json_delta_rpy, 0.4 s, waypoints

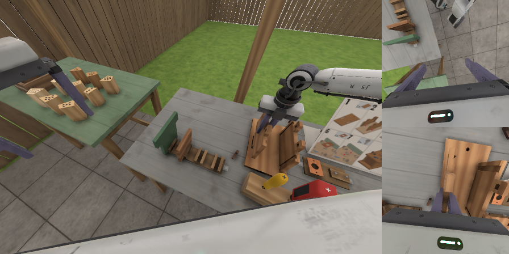R 431 -376 108, 0 0 -100, -54 -84 0, 15. L 370 265 328, 0 0 -100, -78 62 0, 128. Base. Head -9 52. Camera 145 -12 564, 61 -9 -78, -15 -99 0

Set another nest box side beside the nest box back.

{"right": {"position": {"x": -0.8, "y": 0.2, "z": -6.8}, "rotation": {"roll": 0.0, "pitch": 0.0, "yaw": 0.1}, "grip": 0.00}, "left": {"position": {"x": -0.1, "y": 0.1, "z": 0.0}}, "base": {"forward": 0.0, "left": -0.1, "turn_left": 0.0}}
